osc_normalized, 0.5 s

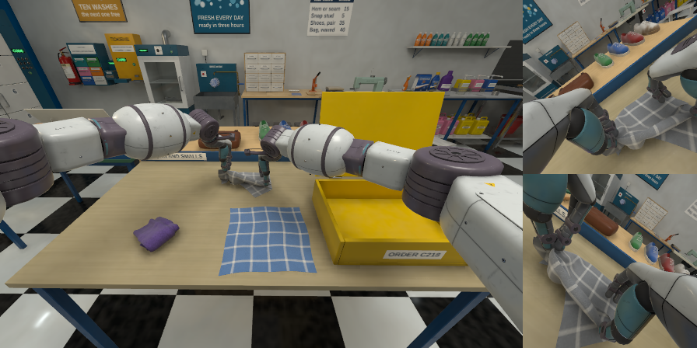R 994 -19 41, 0 0 -100, 100 9 0, 50, tips 21 23 153, 34 94 155, 9 93 155. L 1009 156 90, 0 -1 -100, -99 14 0, 0, tips 21 -46 154, 32 -60 154, 10 -62 155. Base. Head 0 32. Camera 246 0 519, 85 0 -52, 0 -100 0

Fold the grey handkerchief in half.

[0.001, 0.001, -0.137, 0.000, 0.000, 0.000, 0.18, -0.001, 0.006, 0.000, -0.004, -0.007, 0.001, 0.000, -0.006, 0.000, 0.000, 0.000, 0.000, 0.000, 0.000, 0.000, 1.00, 0.000, 0.000, 0.000, 0.000, 0.000, 0.000, 0.000, 0.000, 0.000, 0.000, 0.000, 0.000, 0.000, 0.000]
